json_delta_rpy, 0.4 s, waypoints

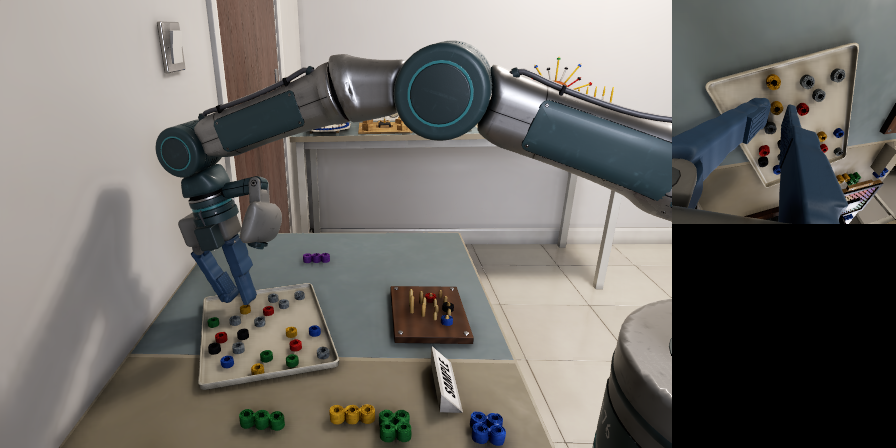R 712 -92 38, -25 3 -97, -96 10 26, 19. Base. Camera 426 544 432, 19 -91 -38, -98 -19 -3

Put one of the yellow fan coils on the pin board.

{"arm": {"position": {"x": -4.4, "y": 0.6, "z": -20.1}}, "base": {"forward": 0.1, "left": 0.0, "turn_left": 0.0}}
